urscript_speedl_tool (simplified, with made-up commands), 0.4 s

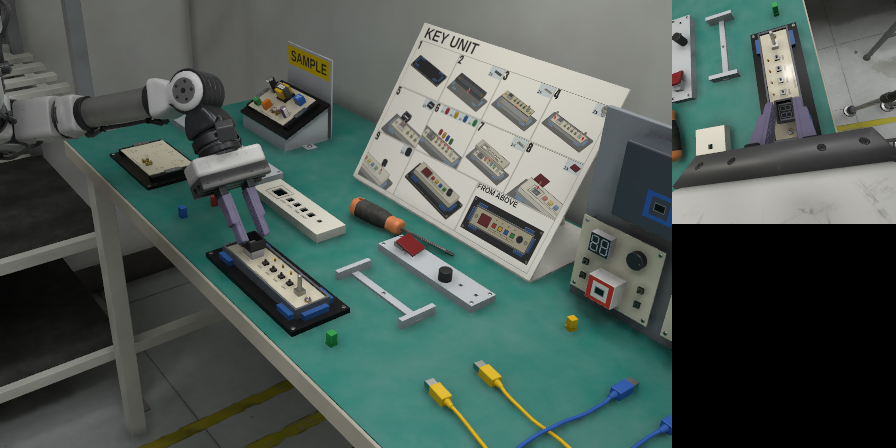R -111 545 936, 39 74 -54, -81 0 -59, 25. Base. Camera 602, 1 49 87, 100 -2 0

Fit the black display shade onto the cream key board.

speedl(in_tool([-0.017, 0.002, 0.020, 0.00, 0.00, 0.00]), a=5)
rq_move(210)
set_base([0.000, 0.000, 0.000])
